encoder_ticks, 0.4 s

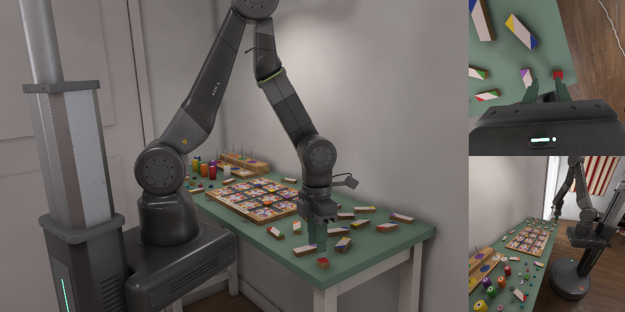R joints 45 40 113 1 27 -13, 267 -298 49, 1 1 -100, -55 -84 -1, 34. Torso joints 475. Base. Camera -456 -707 478, 72 65 -24, 66 -75 -6
2561,2502,3334,2059,2356,1904,34,475,0,0,2048

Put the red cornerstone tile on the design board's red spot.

2607,2518,3316,2049,2357,1880,34,475,0,0,2048
